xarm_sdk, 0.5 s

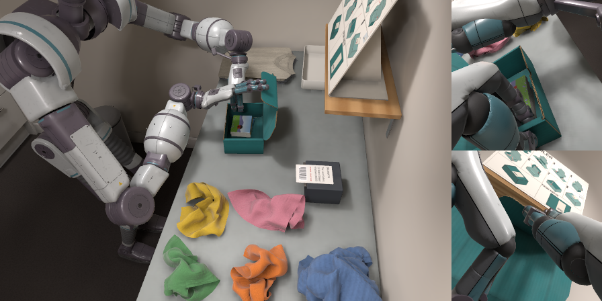R 596 104 929, 78 0 -63, 63 -2 78, 38, tips 72 128 91, 38 181 115, 6 191 123. L 527 206 862, 0 0 -100, -21 98 0, 4, tips 21 -45 152, 30 -68 154, 6 -70 154. Base. Camera 774 -873 1728, -19 68 -71, 98 21 -7
right.set_servo_cartesian([596.1, 103.5, 928.8, 128.8, -0.9, 89.6])
right.set_gripper_position(269)
right.move_thumb(72.4, 128.1, 91.3)
right.move_index(37.7, 180.8, 114.9)
right.move_middle(5.9, 191.4, 123.5)
left.set_servo_cartesian([527.2, 205.8, 861.7, -179.9, -0.1, -167.6])
left.set_gripper_position(28)
left.move_thumb(21.3, -44.6, 152.4)
left.move_index(30.1, -67.6, 154.2)
left.move_middle(6.0, -70.1, 154.0)
base.move(0.0, 0.0, 0.0)

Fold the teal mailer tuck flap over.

right.set_servo_cartesian([616.5, 105.7, 866.1, 125.3, -1.6, 89.5])
right.set_gripper_position(234)
right.move_thumb(72.8, 128.6, 91.3)
right.move_index(36.7, 174.3, 122.8)
right.move_middle(6.7, 188.1, 128.0)
left.set_servo_cartesian([527.1, 206.0, 853.8, -180.1, -0.4, -167.7])
left.set_gripper_position(0)
left.move_thumb(24.2, -70.3, 142.5)
left.move_index(29.1, -51.0, 147.2)
left.move_middle(6.6, -61.5, 150.3)
base.move(-0.2, 0.1, 0.0)
